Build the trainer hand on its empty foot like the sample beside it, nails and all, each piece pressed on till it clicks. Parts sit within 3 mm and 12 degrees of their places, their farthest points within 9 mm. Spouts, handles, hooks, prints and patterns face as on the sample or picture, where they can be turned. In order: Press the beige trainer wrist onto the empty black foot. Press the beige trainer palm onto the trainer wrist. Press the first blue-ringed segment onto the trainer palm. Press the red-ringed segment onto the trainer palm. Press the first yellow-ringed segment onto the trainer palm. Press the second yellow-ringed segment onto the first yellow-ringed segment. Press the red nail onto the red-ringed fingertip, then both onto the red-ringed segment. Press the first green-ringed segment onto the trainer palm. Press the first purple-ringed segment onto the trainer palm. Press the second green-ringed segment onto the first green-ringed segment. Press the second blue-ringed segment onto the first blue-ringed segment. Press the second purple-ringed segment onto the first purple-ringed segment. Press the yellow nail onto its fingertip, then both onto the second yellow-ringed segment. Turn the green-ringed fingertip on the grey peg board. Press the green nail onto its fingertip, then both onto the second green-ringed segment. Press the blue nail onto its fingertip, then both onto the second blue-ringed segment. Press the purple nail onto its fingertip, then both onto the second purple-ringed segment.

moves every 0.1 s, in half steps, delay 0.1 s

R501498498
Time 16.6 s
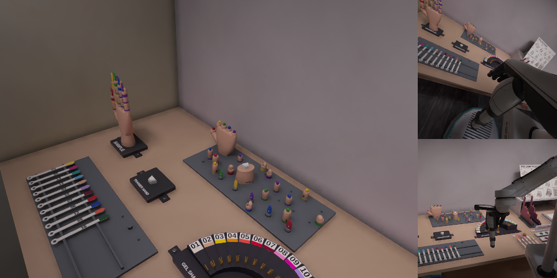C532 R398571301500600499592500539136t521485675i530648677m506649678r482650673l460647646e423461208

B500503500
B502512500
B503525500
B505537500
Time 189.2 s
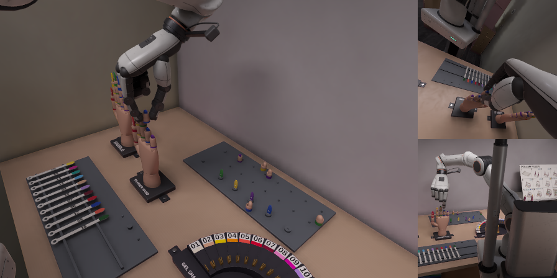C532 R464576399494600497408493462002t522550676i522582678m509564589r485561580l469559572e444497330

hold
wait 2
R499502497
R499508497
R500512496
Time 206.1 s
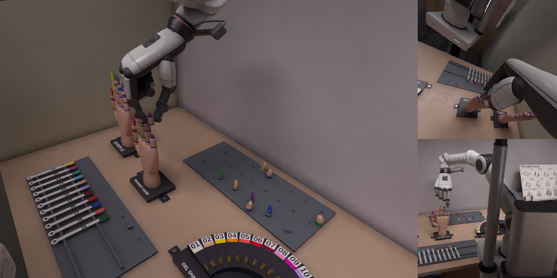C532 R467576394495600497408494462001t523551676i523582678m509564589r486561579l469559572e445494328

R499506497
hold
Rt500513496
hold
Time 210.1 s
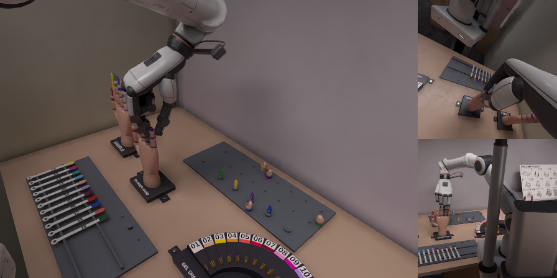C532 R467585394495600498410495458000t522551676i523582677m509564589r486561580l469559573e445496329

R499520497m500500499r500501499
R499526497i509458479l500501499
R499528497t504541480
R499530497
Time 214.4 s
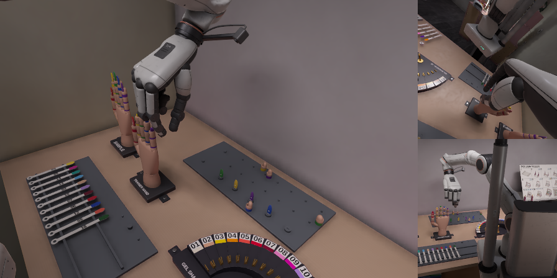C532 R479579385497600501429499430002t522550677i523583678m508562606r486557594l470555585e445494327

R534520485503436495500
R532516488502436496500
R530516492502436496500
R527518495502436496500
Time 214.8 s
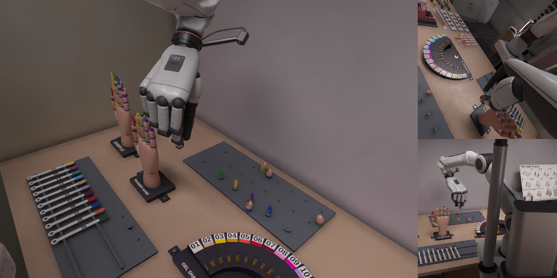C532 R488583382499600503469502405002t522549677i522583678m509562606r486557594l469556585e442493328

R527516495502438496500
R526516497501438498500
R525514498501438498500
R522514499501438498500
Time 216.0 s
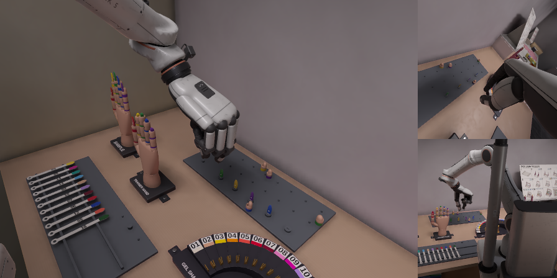C532 R505595383499600498590500457002t522549677i522583678m509562606r486557594l469556585e432478315

R524522511502438490500
R525524512502438490500
R526526515502438490500
R529532518505442489500
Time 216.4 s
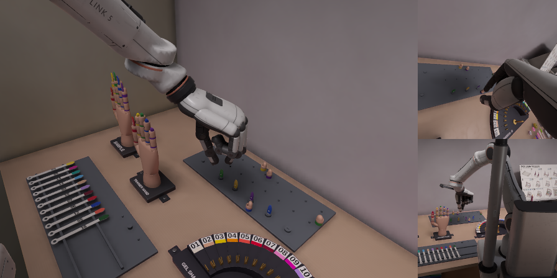C532 R511600386506600499600494502002t522549677i522583678m509562606r486557594l469556585e432475310

R528536520506448492500
R527540522505454494500
R523540522505464494500
R517540519506474496500
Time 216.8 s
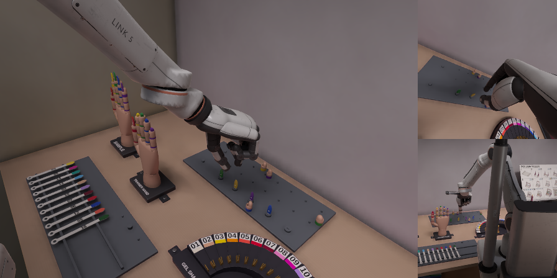C532 R518608391512599504590488541002t522549677i522583678m509562606r486557594l469556585e438477310

R510530511505482498500
R503520504504490497500
R499508502503496499500
R498502499
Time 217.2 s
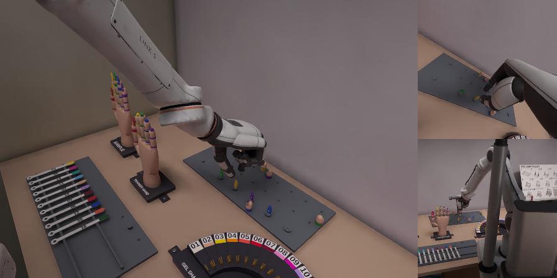C532 R521615394513599508583485554002t522549677i522583678m509562606r486557594l469556585e443481313

hold
hold
hold
hold
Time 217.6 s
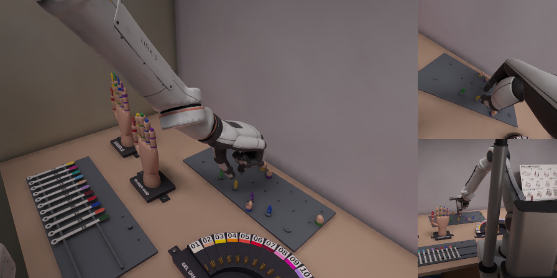C532 R521616395513599508583485554002t522549677i522583678m509562606r486557594l469556585e444481313

R498498499
hold
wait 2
R499502497
R501508498
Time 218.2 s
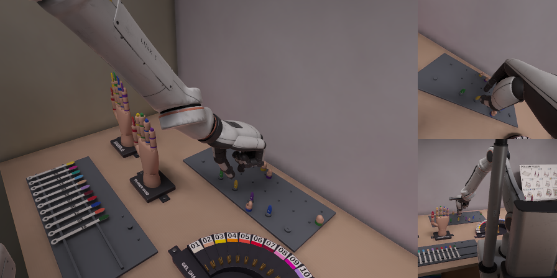C532 R521616395513599508583485554002t522549677i522583678m509562606r486557594l469556585e444481313

R501514498
R499516497
R499516497
R499518497
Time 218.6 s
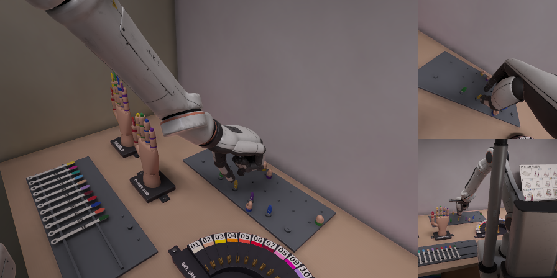C532 R521620395513599508583485554002t522549677i522583678m509562606r486557594l469556585e445483314

R499518497501500498500
R499516497
R498512499
R499508497t499504500i500497500
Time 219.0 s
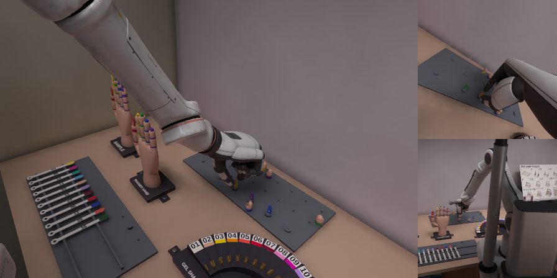C532 R521624395513599508582484554002t522549677i522583678m509562606r486557594l469556585e446485316

R499502497t500506500i501495500
R499500497t500506500i501495500
Rt500506500i501495500
Rt500505500i501495500
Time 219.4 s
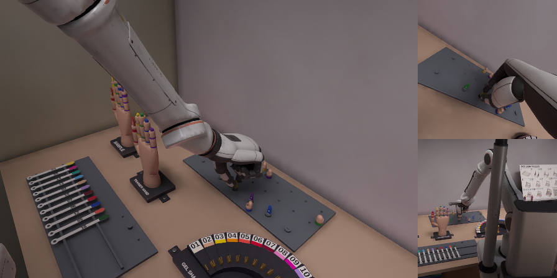C532 R521625395513599508582484554000t522555677i523579678m509562605r486557594l469556585e447486317

R499498497t500501500i500497500
Rt501506498i501494498m500500499r500500498l501500499
Rt501512495i502489495m500499495r500500496l501500496
Rt501516494i502486494r500500496
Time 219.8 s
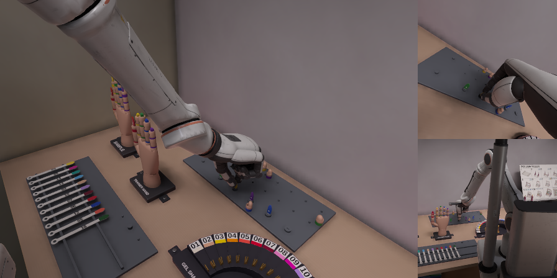C532 R521625395513599508582484554000t522557677i524576678m509562605r486557593l470556584e447486317

Rm500500495r500500496l501501496
Ri502486495m500500495r500500496l501501496
Rt502514495r500500496
R501496498m500500496r500501496l500501497
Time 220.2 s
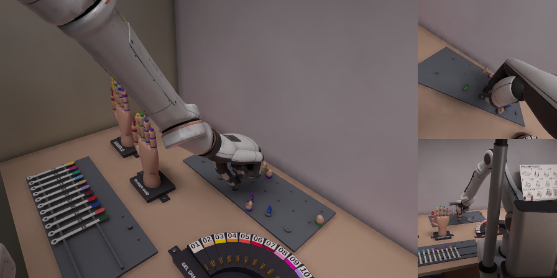C532 R521625395513599508582484554000t521558676i523576678m509561598r486557587l470557579e447486317

R501494498m500500496r499501496l500501497
R499488497
R498482499m500500496r499501496l500501497
R500474500
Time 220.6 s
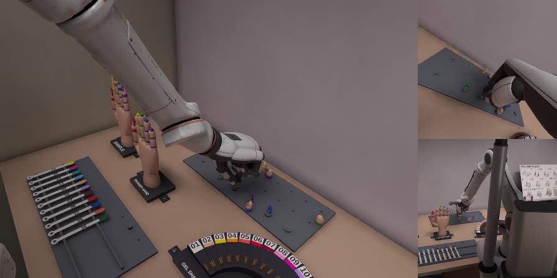C532 R521624395513599509582484554000t521558676i523576678m509562593r486557583l470558575e447485316

R502472501500502500500m500501497r500502498l500501497
R510470507500508500500
R517470515500514500500m500502498r500502499
R523476522500520500500
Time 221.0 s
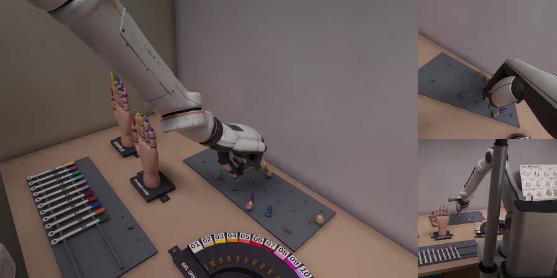C532 R523618396514599508585484551000t521558676i523576678m509563590r486559581l469559572e445483315

R526480525500526500500r499502499
R528480529500536500500
R531482532500550500500
R532486535498560499500
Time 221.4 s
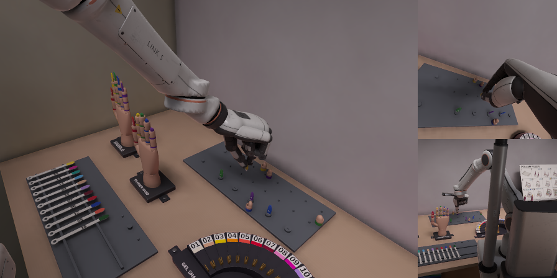C532 R530614403515599505594484529000t521558676i523576678m509564589r485561580l469559572e444487320

R532490535498562499500
R530492534498556499500
R529494531499546497500
R530496530499540497500
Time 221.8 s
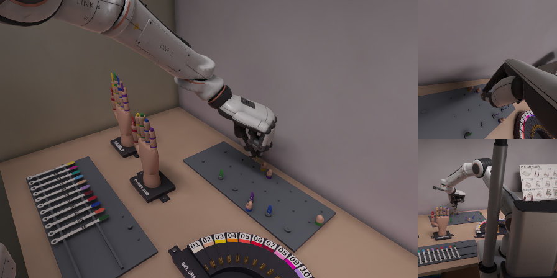C532 R537612410514599498598485487000t521558676i523576678m509564589r485561580l469559572e446501332

R531502528501532498500
R529508527501522498500
R522514519501514498500
R512520512501508498500
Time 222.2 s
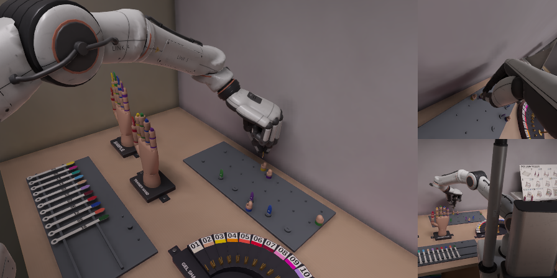C532 R543613417514599494593485466000t521558676i523576678m509564589r485561580l469559572e450521341

R505514504
hold
R501496498
hold
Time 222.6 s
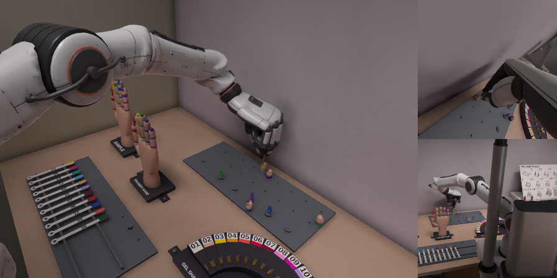C532 R544616418514599494592485464000t521558676i523576678m509564589r485561580l469559572e451529343

hold
hold
hold
R499504497
R497510496
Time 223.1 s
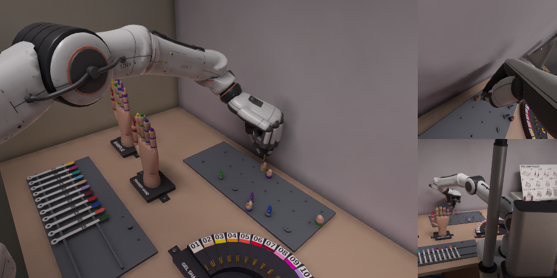C532 R544616418514599494592485464000t521558676i523576678m509564589r485561580l469559572e451529343

R497514496498502499500
R499514497
R499516497
R500512496
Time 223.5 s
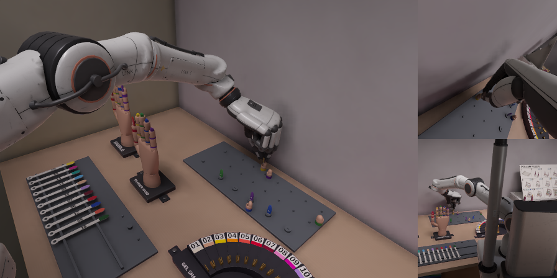C532 R544620418515599493592484463000t521558676i523576678m509564589r485561580l469559572e452532344

R499506497
R499502497
R497502496
hold
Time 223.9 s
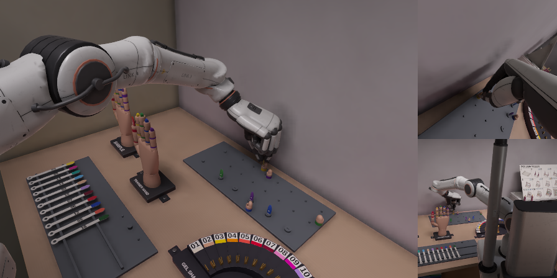C532 R544622418515599493592484463000t521558676i523576678m509564589r485561580l469559572e452533344

hold
R499498497
hold
R499498497
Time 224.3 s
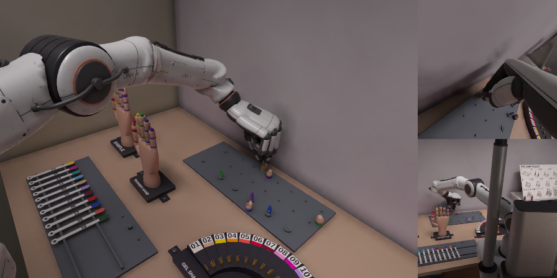C532 R544622418515599493592484463000t521558676i523576678m509564589r485561580l469559572e452533344

hold
hold
R499502497
R499506497
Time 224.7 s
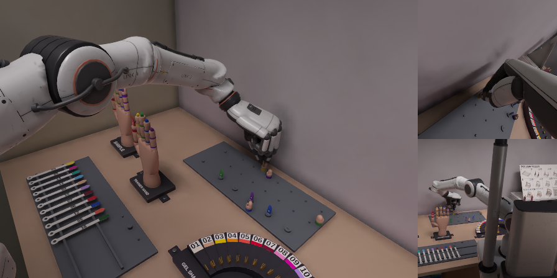C532 R544622418515599493592484463000t521558676i523576678m509564589r485561580l469559572e452533344

R499510497
R499516497
R497518496
R498518495
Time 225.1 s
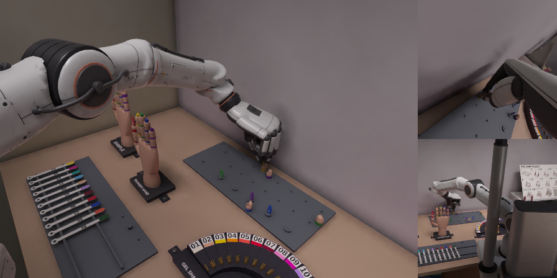C532 R544623418515599494592484463000t521559676i523576678m509564589r485561580l469559572e452534344

R498518495
Rt503512496
hold
hold
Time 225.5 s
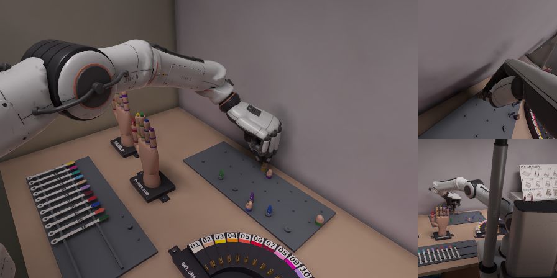C532 R544623418515599494592483463000t521559676i523576678m509564589r485561580l469559572e452535345

R496512494
R496506494
R498502495
R498496495
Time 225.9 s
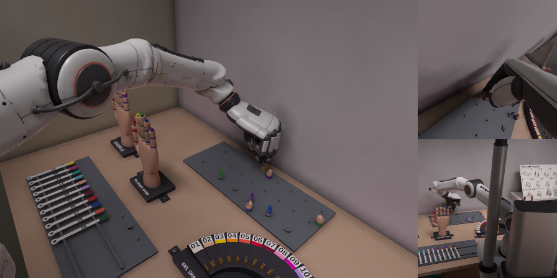C532 R544623418515599493592484463000t521559676i523576678m509564589r485561580l469559572e452534344

R498480495
R497460496
R485434495500496500500
R469420495500492500500
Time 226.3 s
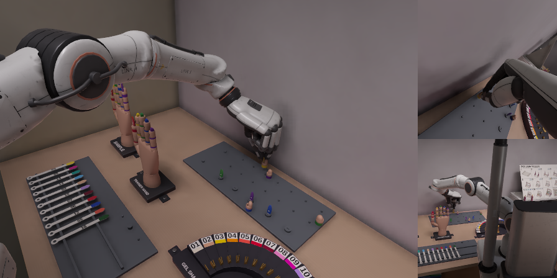C532 R544617418515599493592484464000t522558676i523576678m509564589r485561580l469559572e451531344

R451416491500490500500
R435420487499488502500
R423420486499480502500
R418424486499474502500
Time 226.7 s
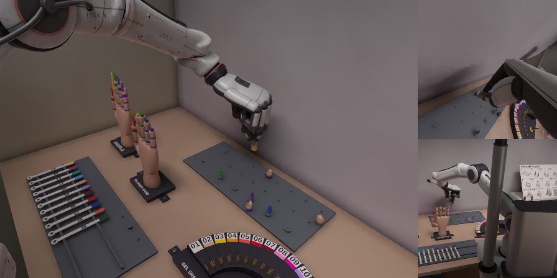C532 R532600416515599495595484473000t522558676i523576678m509564589r485561580l469559572e445509339

R413430483499470502500
R408432484499464502500
R404434484499458502500
R402436483499454502500
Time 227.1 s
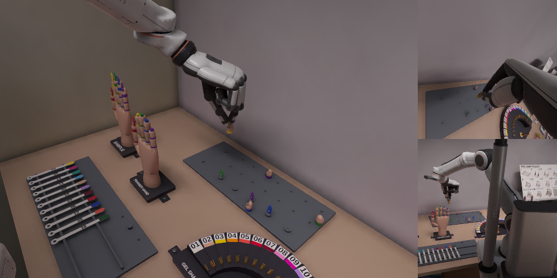C532 R512584413516599499599484498000t522558676i523576678m509564589r485561580l469559572e433486325

R400442482499454502500
R398444481501456503500
R395446484501462503500
R395450484499466502500
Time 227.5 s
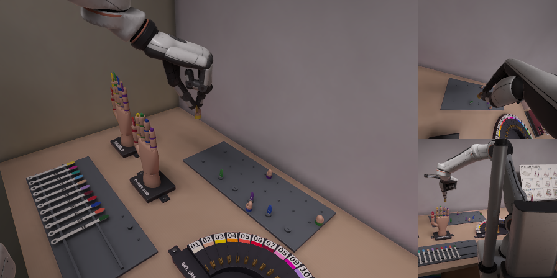C532 R490572410516599505594483531000t522558676i523576678m509564589r485561580l469559572e421470306

R397456485498472504500
R395462484498478504500
R403472485499484502500
R417486488499490502500
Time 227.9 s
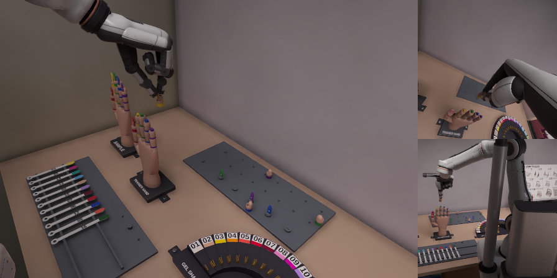C532 R467563407515599508586483549000t522558676i523576678m509564589r485561580l469559572e412463290

R442502493498494504500
R464516496
R483518499498498504500
hold
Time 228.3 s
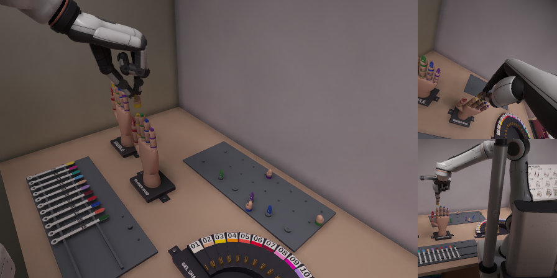C532 R456564405514599508584484552000t522558676i523576678m509564589r485561580l469559572e410462285

hold
Ri502485494
hold
hold
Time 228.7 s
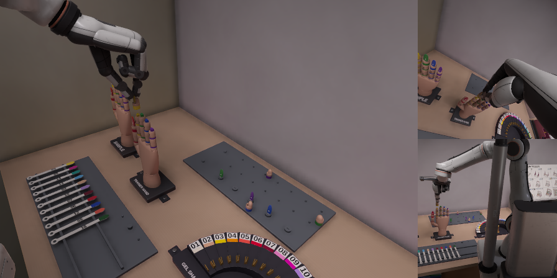C532 R455565405513599507584485553000t522558676i523576678m509564589r485561580l469559572e410462286

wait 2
R501502498
R503508499501500503500
R503512499
R501512498501498503500
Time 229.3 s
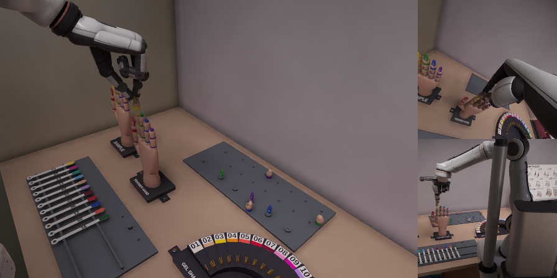C532 R455566406513599507584485553000t522558676i523575678m509564589r485561580l469559572e410462286

R501510498
R501508498
R501508498
R499508497
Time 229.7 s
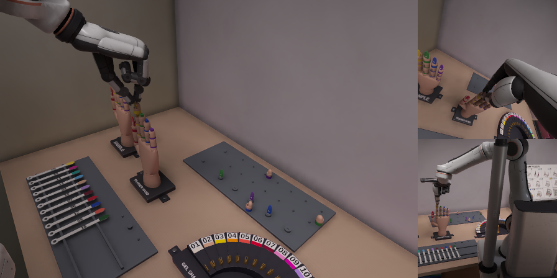C532 R456569406511599508583486553000t522558676i523575678m509564589r485561580l469559572e410463287

R499510497
R501512498
R502514496
R502518496
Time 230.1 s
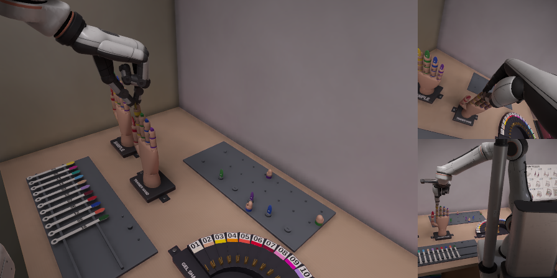C532 R455570406511599508583486553000t521558676i523575678m509564589r485561580l469559572e410463288

hold
hold
hold
hold
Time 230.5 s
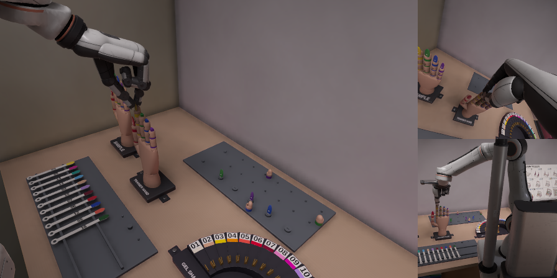C532 R455571406511599508583486553000t521558676i523575678m509564589r485561580l469559572e410463288

R502512496
R502516496
R500518496
R500520496
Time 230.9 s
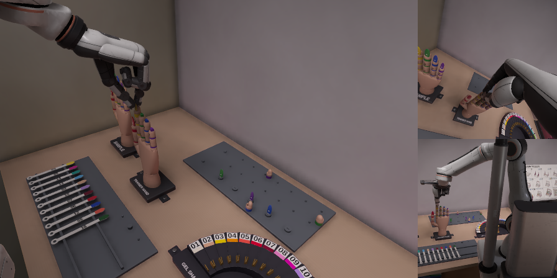C532 R456571406512599508583486553000t521558676i523575678m509564589r485561580l469559572e410463289

hold
Rt501514495i502486495
R503520495
hold
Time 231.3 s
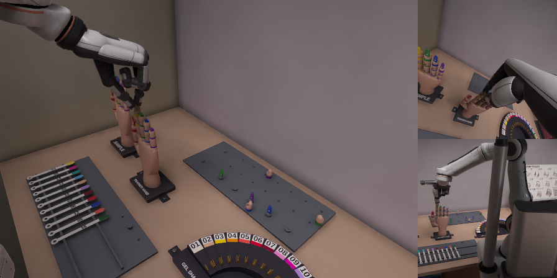C532 R455571406512599509583486553000t521559676i523576678m509564589r485561580l469559572e410463289

hold
R502512496
R502506496
R502502496
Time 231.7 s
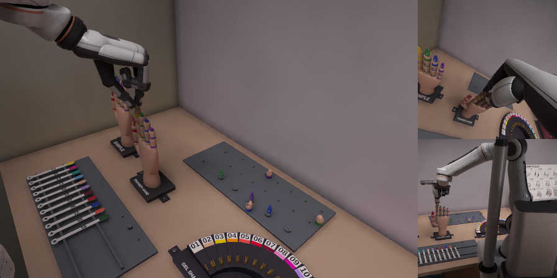C532 R455571406512599509583486553000t521559675i523576678m509564589r485561580l469559572e410463289

R502498496
R502496496
R502496496
hold
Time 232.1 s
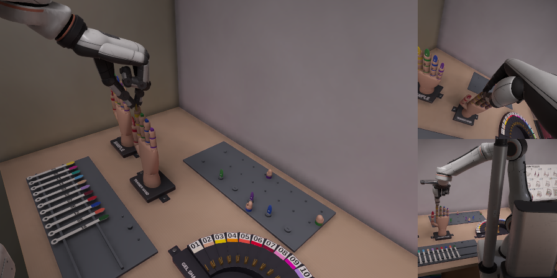C532 R456571406511599508583486553000t521559676i523576678m509564589r485561580l469559572e410463288

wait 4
Rt501507498i501493498
Rt500501500i500499500
Rt500499500i500501500
Rt500499500i500501500
R499498497t500498499i500502499
Rt500498499i499503499
